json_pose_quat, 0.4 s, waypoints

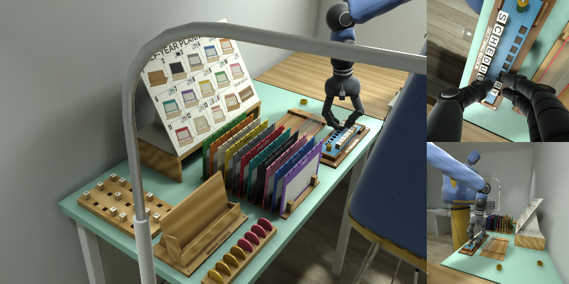R 494 -494 56, -11 -9 -99, 90 41 -13, 14, tips 0 -20 176, 15 16 177, -15 19 179. Base. Camera -74 765 856, 56 -61 -56, -74 -67 0
{"arm": {"position": [0.494, -0.494, 0.056], "rotation": [0.021, -0.538, -0.840, 0.066], "gripper": 0.014, "thumb": [0.000, -0.020, 0.176], "index": [0.015, 0.016, 0.177], "middle": [-0.015, 0.019, 0.179]}, "base": [0.000, 0.000, 0.000]}

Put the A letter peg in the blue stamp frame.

{"arm": {"position": [0.495, -0.487, 0.079], "rotation": [0.019, -0.516, -0.854, 0.066], "gripper": 0.020, "thumb": [0.000, -0.021, 0.176], "index": [0.015, 0.021, 0.178], "middle": [-0.015, 0.020, 0.178]}}
